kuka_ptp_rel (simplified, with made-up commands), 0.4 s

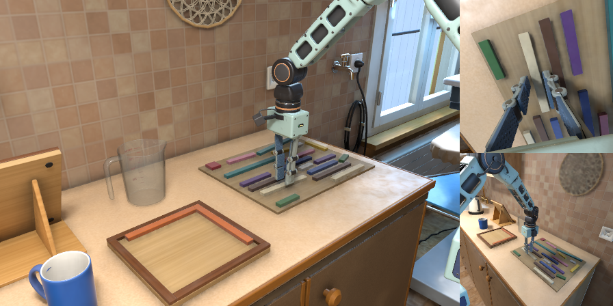R joints 10 37 6 100 -5 43 -77, 536 -43 46, 0 0 -100, 97 -24 0, 26. Torso joints 436. Base. Camera 38 783 513, 59 -71 -39, -77 -64 -1

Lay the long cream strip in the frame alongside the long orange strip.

PTP_REL {A1 -0.09, A2 1.06, A3 -0.11, A4 0.26, A5 -0.18, A6 -1.31, A7 0.15}
